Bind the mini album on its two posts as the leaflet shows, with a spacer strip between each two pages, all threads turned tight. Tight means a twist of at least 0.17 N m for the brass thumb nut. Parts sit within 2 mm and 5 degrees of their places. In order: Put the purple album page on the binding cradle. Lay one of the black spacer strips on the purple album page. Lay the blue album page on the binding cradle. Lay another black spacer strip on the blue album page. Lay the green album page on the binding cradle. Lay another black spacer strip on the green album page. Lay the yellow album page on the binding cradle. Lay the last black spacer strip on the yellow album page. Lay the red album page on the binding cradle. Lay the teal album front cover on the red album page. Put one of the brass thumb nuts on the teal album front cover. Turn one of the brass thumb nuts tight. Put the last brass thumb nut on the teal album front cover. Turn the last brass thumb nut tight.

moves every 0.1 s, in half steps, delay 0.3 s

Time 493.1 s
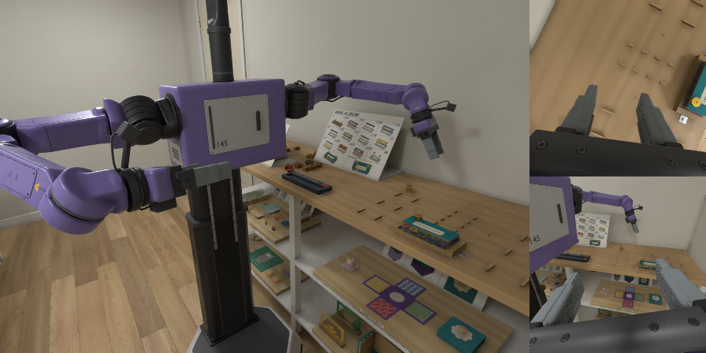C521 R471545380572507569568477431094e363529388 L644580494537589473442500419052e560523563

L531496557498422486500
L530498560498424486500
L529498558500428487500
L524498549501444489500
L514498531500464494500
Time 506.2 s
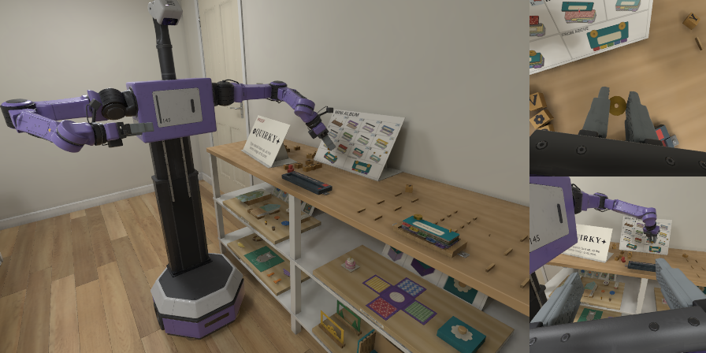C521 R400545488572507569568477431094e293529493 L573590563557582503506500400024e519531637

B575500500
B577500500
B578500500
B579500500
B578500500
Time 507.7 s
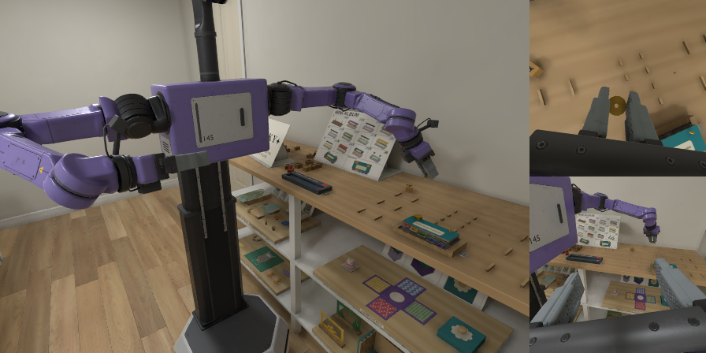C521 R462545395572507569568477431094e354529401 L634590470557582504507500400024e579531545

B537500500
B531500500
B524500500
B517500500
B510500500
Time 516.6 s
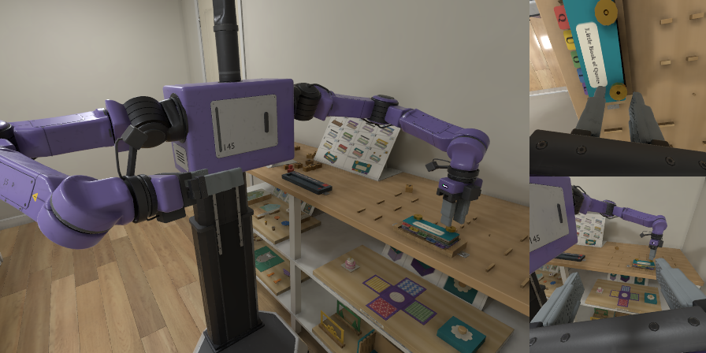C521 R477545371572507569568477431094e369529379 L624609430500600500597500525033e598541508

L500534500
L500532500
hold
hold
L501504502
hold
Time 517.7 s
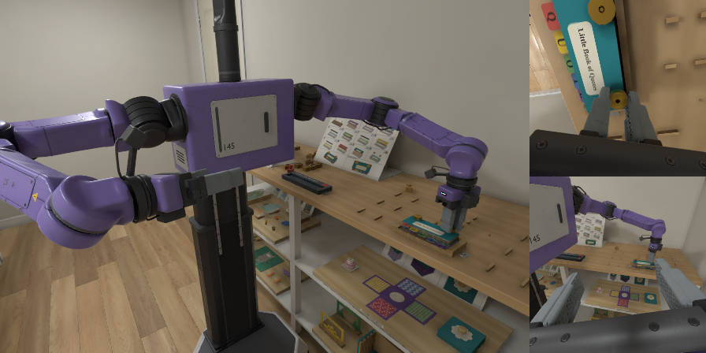C521 R477545371572507569568477431094e369529379 L624615430500600500597500525023e597542507

L500500500
L500502500
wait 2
L500502500500544500500
L500502500500588500500
L500502500500628500500e500500500
L500502500500646500500
L500502500500652500500
L500502500500654500500
L502502499500654500500
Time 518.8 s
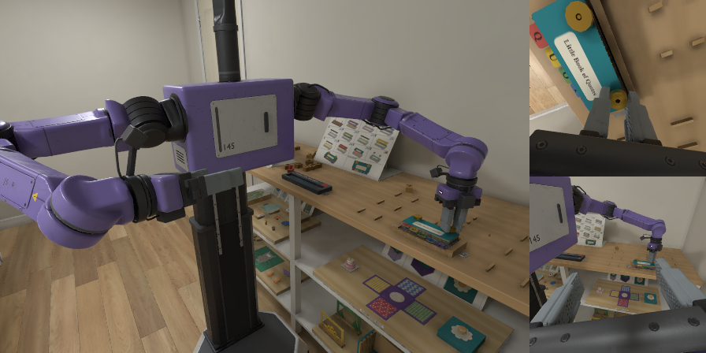C521 R477545371572507569568477431094e369529379 L624615430500600500599500483023e598542507

L502502499500654500500
L502502499500654500500
L502502499500654500500
L502502499500654500500e500498500
L502502499500654500500
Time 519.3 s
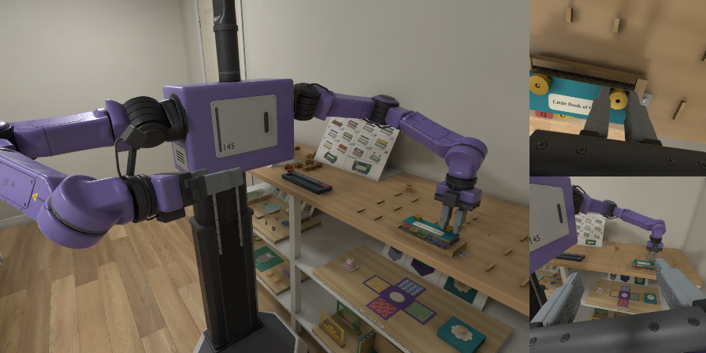C521 R477545371572507569568477431094e369529379 L624615430500600500539500408023e598540507

L502502499500654500500
L502502499500654500500
L501502497500654500500
L501502497500654500500
L501502497500654500500
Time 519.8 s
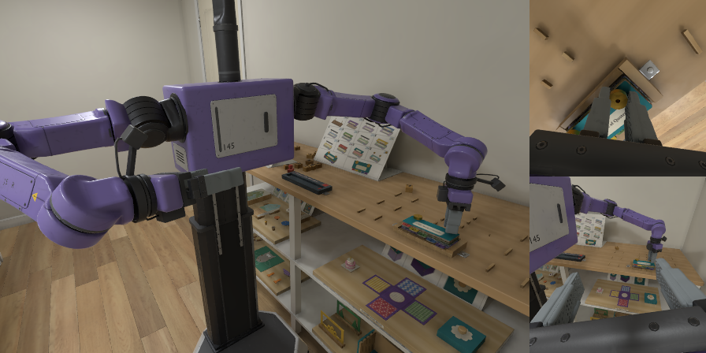C521 R477545371572507569568477431094e369529379 L624615430500600500444500417023e598539507

L501502497500654500500e501498497
L501502497500654500500
L499502498500654500500
L499502498500654500500
L499502498500654500500
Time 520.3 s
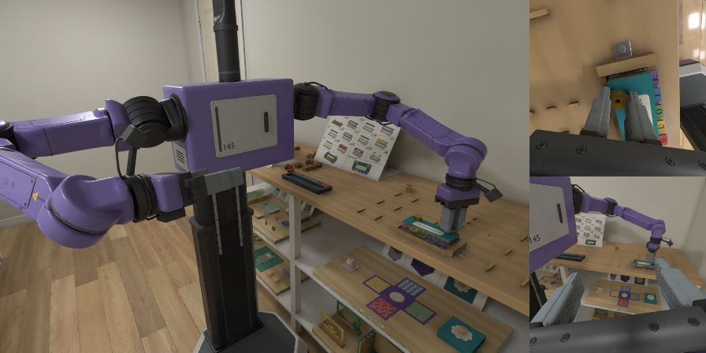C521 R477545371572507569568477431094e369529379 L624615430500600500400500503022e598538507

L499502498500654500500
L499502498500654500500e501500496
L499500498500654500500
L499500498500646500500
L499500498500610500500
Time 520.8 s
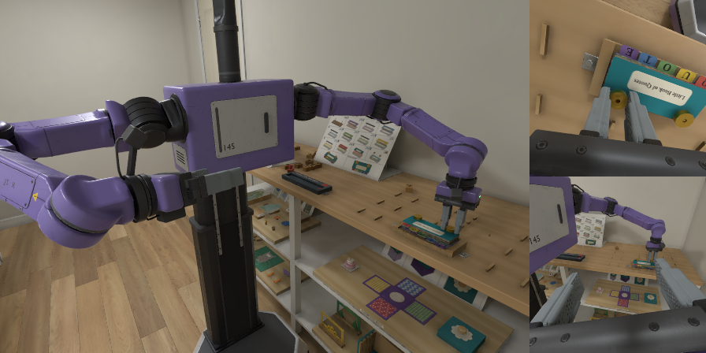C521 R477545371572507569568477431094e369529379 L624615430500600500448500585022e599536507

hold
L499500498500530500500
hold
hold
hold
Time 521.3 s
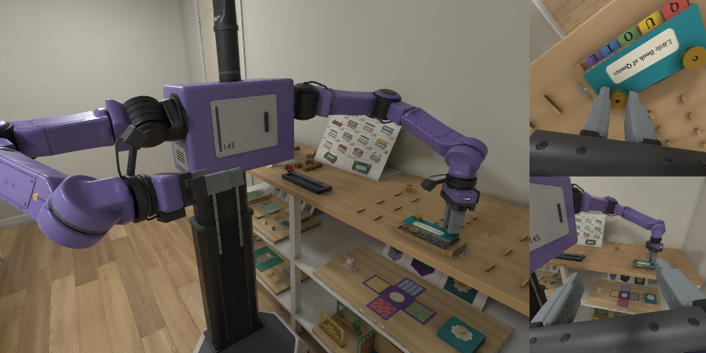C521 R477545371572507569568477431094e369529379 L624615430500600500521500598022e599536506

hold
L500500500500500500510
L500500500500500500509
hold
hold
L500500500500492500500
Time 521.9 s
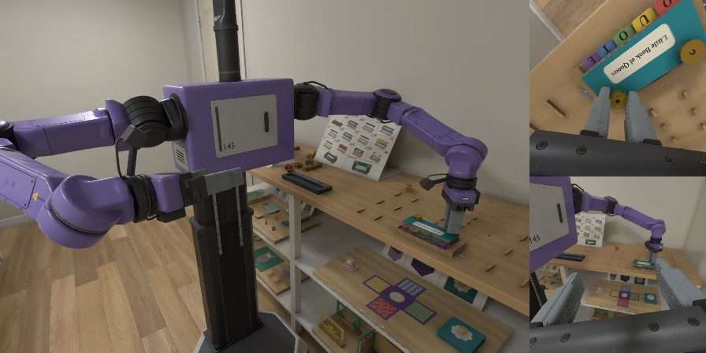C521 R477545371572507569568477431094e369529379 L624615430500600500524500597032e599536506

L500500500500454500500
L500500500500410500500
L500500500500372500500
L500500500500352500500e499508503
L500500500500344500500
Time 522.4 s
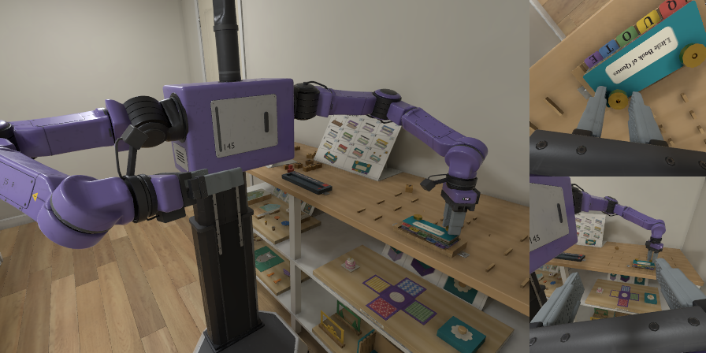C521 R477545371572507569568477431094e369529379 L624615430500600500507500600031e599536506

L498500501500340500500
L500500500500340500500
L500500500500340500500
L500500500500340500500e497510505
L500500500500340500500
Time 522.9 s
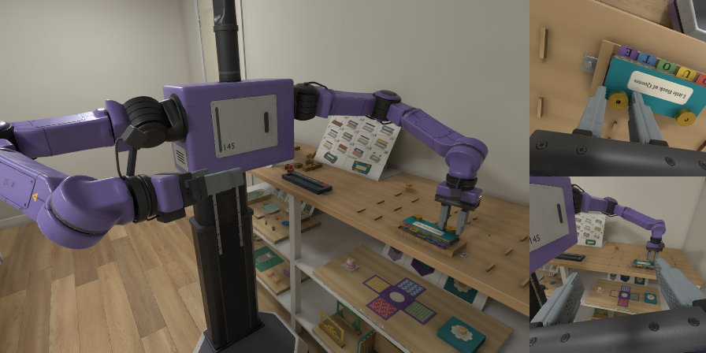C521 R477545371572507569568477431094e369529379 L624615430500600500420500561031e598537506

L500500500500340500500
L501500502500340500500
L500500500500340500500
L498500501500340500500
L500500500500340500500
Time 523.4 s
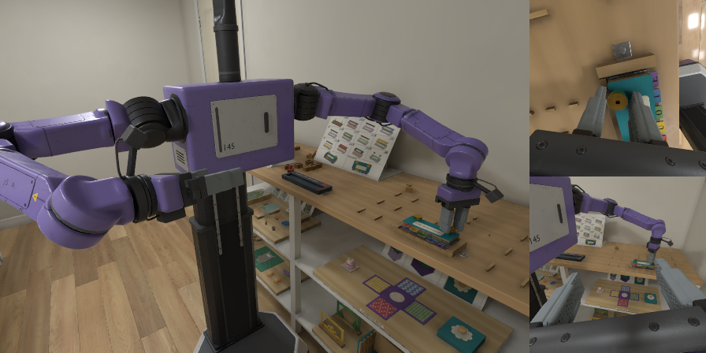C521 R477545371572507569568477431094e369529379 L624615430500600500407500462031e598538507

L500500500502342499500e497514503
L500500500502342499500
L500500500500340500500
L500500500500340500500
L500500500500340500500
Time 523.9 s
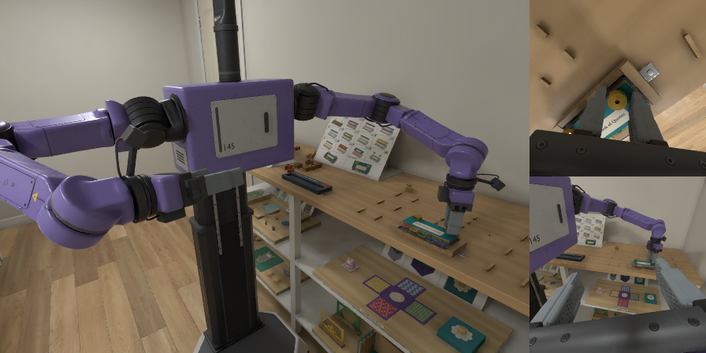C521 R477545371572507569568477431094e369529379 L624615430500600500485500401031e598540507

L500500500500340500500
L500500500500340500500
L500500500502340499500
L500500500502340499500e497514499
L500498500500340500500
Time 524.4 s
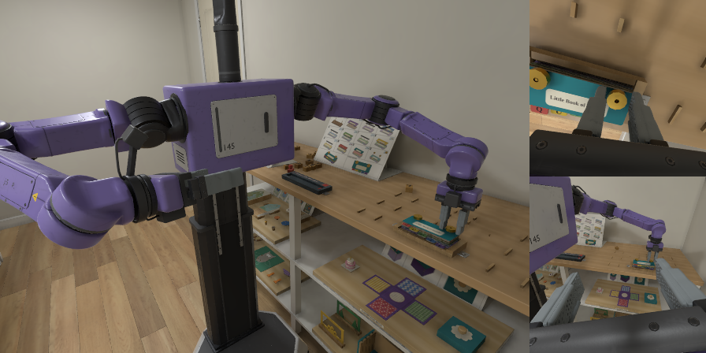C521 R477545371572507569568477431094e369529379 L624615430500600500578500437031e598541507

L499500503500348500500
L501500502500386500500
hold
L500500500500470500500
L498500501500490500489
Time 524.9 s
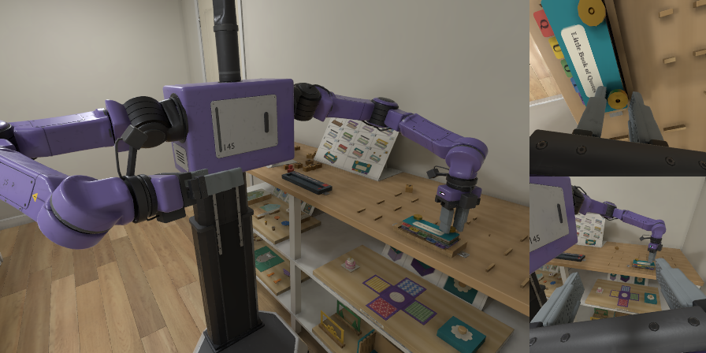C521 R477545371572507569568477431094e369529379 L624615430500600500595500531031e597543508

hold
hold
L500500500
L500500500500508500500
L500500500500546500497
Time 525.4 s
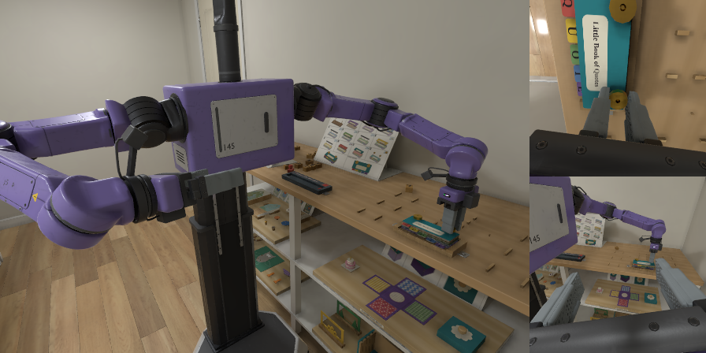C521 R477545371572507569568477431094e369529379 L624615430500600500590500543023e597543508

L500500500500592500506
L500500500500628500500
L500500500500648500500
L500500500500656500500
L500500500500658500500e501498497
L502500499500660500500
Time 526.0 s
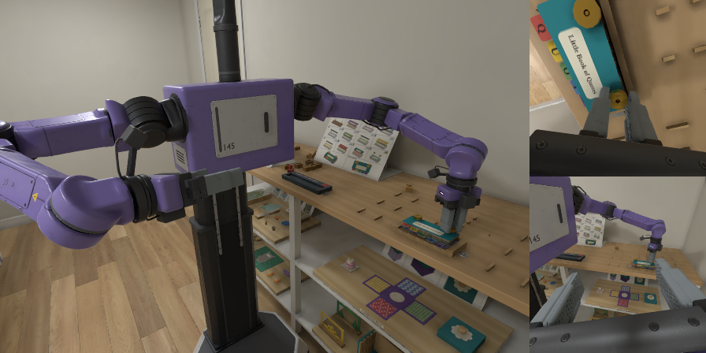C521 R477545371572507569568477431094e369529379 L624615430500600500600500491023e598542507

L502500499500660500500
L502500499500660500500
L502500499500660500500
L502500499500660500500
L502500499500660500500
